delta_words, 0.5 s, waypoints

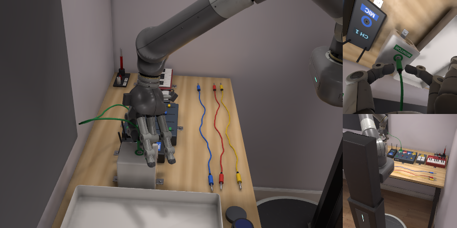R -67 619 816, -12 97 -19, 51 -10 -85, 24, tips 0 -25 158, 30 125 157, 0 22 161, -30 125 157. Base. Camera 1564, 2 54 84, 100 -4 0

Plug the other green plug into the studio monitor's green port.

R right 0 tipaway 0 close 24t500508500i500500500m500491499r500500500 B500500500
